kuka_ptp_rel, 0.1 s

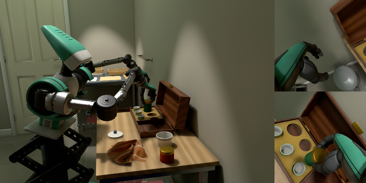R joints 95 5 -66 87 58 -81 33, 538 155 139, -2 1 -100, 74 68 -1, 43, tips 15 17 124, 24 74 125, 7 76 125, -10 43 56, -22 41 51. L joints 78 104 -47 115 81 -70 37, 477 476 172, 1 0 -100, -94 -34 0, 51, tips 15 -14 125, 24 -80 126, 6 -80 126, -10 -41 66, -22 -39 59. Torso joints 136. Base. Camera 642 -1217 547, -12 96 -24, 99 11 -3

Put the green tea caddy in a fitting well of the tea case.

R: PTP_REL {A1 -0.32, A2 -0.44, A3 -0.19, A4 -2.06, A5 -0.90, A6 0.82, A7 0.25}
R: GRIP(28.6)
L: PTP_REL {A1 0.00, A2 -0.04, A3 0.03, A4 0.02, A5 -0.04, A6 -0.06, A7 0.04}
L: GRIP(51.4)
